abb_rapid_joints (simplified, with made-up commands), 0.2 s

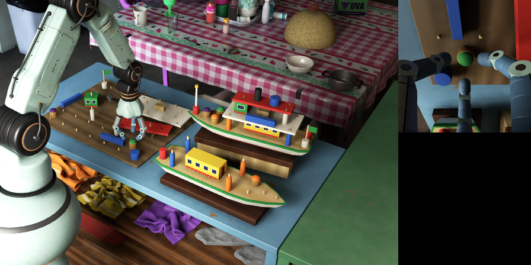R joints 3 28 120 1 27 27, 414 -23 67, 0 0 -100, 86 -51 0, 41, tips 0 -29 147, 25 14 147, -24 14 147. Torso joints 310. Base. Camera -726 -1010 1124, 70 43 -57, 54 -84 3
MoveAbsJ [3.1,28.3,120.0,0.7,26.7,27.0], v10, fine, tool0;
g_MoveTo 40.9;
Set_thumb [0.0,-28.5,146.9];
Set_index [24.7,14.1,146.8];
Set_middle [-24.5,14.4,146.8];
Set_torso [310.4];
Set_base [0.0,0.0,0.0];

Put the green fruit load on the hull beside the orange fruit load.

MoveAbsJ [3.3,30.2,119.5,0.9,25.2,26.6], v40, fine, tool0;
g_MoveTo 41.0;
Set_thumb [0.0,-28.0,147.0];
Set_index [24.9,14.1,147.1];
Set_middle [-24.7,14.4,147.1];
